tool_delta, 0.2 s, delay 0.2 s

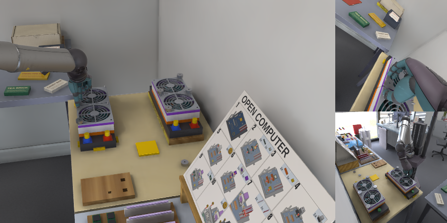R -307 748 1225, 0 100 -1, -16 1 99, 36, tips 15 21 124, 24 72 126, 6 72 125, -10 40 66, -21 39 59. Base. Camera 848, 1 54 84, 100 -2 0

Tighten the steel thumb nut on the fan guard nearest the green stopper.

R500500500499499382500t500500500i500500500m500501500r500500500l500500500 B500500500
